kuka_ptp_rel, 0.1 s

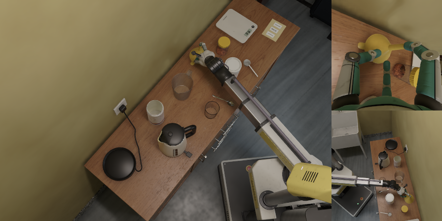R joints -30 115 119 -19 -48 94, 804 367 96, 71 12 -70, 43 -86 28, 46, tips 0 -23 143, 46 24 147, -17 10 142. Torso joints 586. Camera -104 641 1721, 34 -2 -94, -10 -99 -2

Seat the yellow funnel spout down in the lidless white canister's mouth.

GRIP(29.5)
